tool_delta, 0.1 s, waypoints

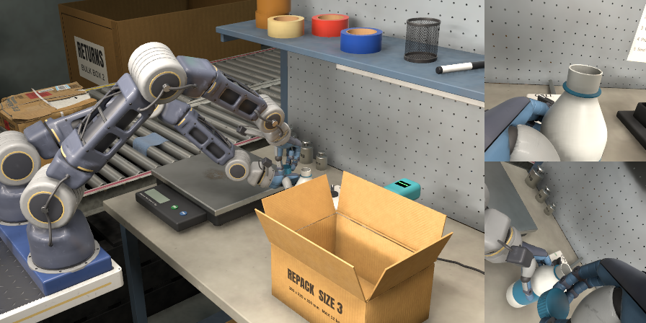R 93 675 1453, 0 100 -1, 62 1 79, 25, tips 13 20 104, 21 59 106, 5 56 105, -8 36 47. L 155 802 1524, 62 55 -57, -68 0 -73, 56, tips 13 -5 105, 17 -72 106, 3 -75 105, -10 -73 102. Camera 903, -1 41 91, 100 4 0

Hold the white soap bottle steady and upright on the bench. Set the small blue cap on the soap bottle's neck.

R500536490499501458486t501509498i499493498m500497499r500500500 L500500500501500500486t500470496i499516499m500510499r500504500
